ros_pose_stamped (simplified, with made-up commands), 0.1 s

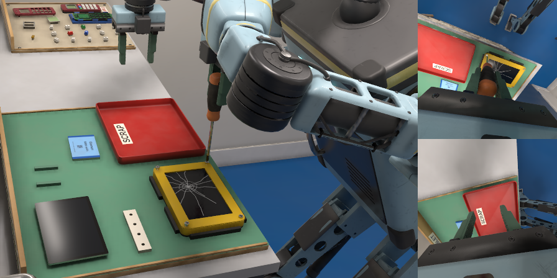R 417 -374 164, -2 -1 -100, -100 0 2, 56. L 323 -108 199, 0 1 -100, -14 99 1, 29. Base. Camera 758 813 708, -36 -78 -52, -93 35 13
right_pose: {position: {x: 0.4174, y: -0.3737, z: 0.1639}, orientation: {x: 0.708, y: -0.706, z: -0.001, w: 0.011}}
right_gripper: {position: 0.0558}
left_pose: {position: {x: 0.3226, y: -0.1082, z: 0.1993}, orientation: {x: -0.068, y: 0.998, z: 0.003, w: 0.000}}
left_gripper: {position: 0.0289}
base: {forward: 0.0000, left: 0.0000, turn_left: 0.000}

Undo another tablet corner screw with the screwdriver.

right_pose: {position: {x: 0.4175, y: -0.3735, z: 0.1648}, orientation: {x: 0.708, y: -0.706, z: 0.000, w: 0.010}}
left_pose: {position: {x: 0.3226, y: -0.1081, z: 0.1999}, orientation: {x: 0.190, y: 0.982, z: 0.000, w: 0.001}}
left_gripper: {position: 0.0000}
base: {forward: -0.0001, left: 0.0001, turn_left: 0.000}
